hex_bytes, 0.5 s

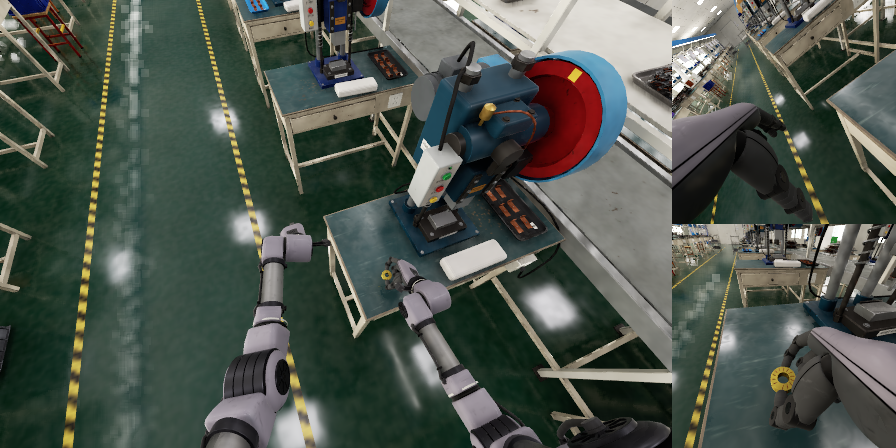R 177 873 280, -51 86 6, 21 6 98, 18, tips 15 23 108, 23 69 109, 5 44 64, -12 42 57, -28 39 52. L -122 824 381, 0 100 0, 35 0 -94, 96, tips 15 12 123, 26 -105 124, 5 -106 125, -16 -106 122, -40 -102 103. Camera 923, 0 87 49, 100 0 0

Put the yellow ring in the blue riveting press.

53CBBA45A5BB8CBBBEF8480F8547EA7F37C07DE8008037F28008037F28008008007FF800800800800800000800800800800800800800800800800800800800800800
